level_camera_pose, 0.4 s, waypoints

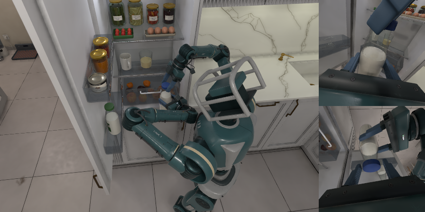R 38 714 832, -46 87 -17, 32 -2 -95, 62. L 38 804 831, -58 17 80, 81 0 58, 64. Camera 1145, 0 72 69, 100 0 0
R510678458454587483532498405062 L510701458442517580581500558064

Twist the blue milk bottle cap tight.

R509679457480598492531499405062 L510701458442517579581501559055
